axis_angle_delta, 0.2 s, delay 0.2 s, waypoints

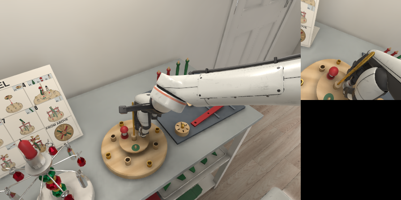R 572 198 87, -3 14 -99, 94 -32 -7, 16, tips 21 47 176, 34 83 178, 8 84 178, -15 60 79, -32 59 72. Base. Camera 188 417 644, 61 -40 -68, -55 -84 1

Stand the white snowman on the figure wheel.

position: 1.1 0.3 0.1; rotation: 0.02 0.00 1.00 16.8; gripper: 0.1; thumb: 0.0 0.8 -0.2; index: -0.1 -0.3 -0.1; middle: 0.1 -0.3 -0.1; ring: 0.0 0.0 0.0; little: 0.1 0.0 0.1
base: 0.0 0.0 0.0
